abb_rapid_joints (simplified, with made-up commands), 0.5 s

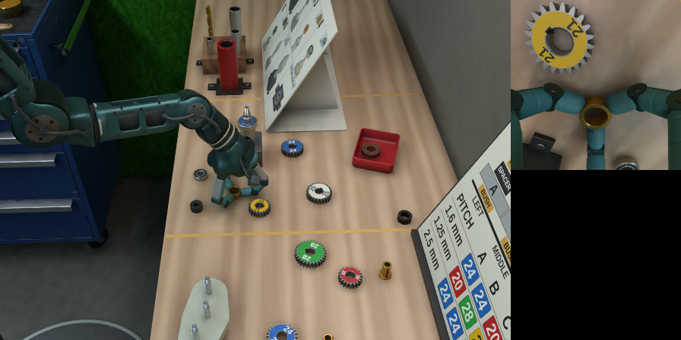R joints 4 13 69 -21 -46 -146, 504 -57 -3, 0 0 -100, -88 47 0, 23, tips 0 -21 135, 17 10 135, -17 10 135. Torso joints 841. Base. Camera 182 -833 858, 32 66 -68, 89 -46 -3
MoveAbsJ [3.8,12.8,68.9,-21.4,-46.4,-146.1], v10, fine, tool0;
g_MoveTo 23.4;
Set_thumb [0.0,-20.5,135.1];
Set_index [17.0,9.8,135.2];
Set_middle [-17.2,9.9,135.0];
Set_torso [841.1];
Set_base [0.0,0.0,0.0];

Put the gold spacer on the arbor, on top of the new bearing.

MoveAbsJ [3.8,11.0,82.8,-18.2,-57.8,-151.2], v150, fine, tool0;
g_MoveTo 8.4;
Set_thumb [0.0,-13.8,131.5];
Set_index [7.0,4.4,128.7];
Set_middle [-7.0,4.4,128.6];
Set_base [0.1,0.0,0.0];
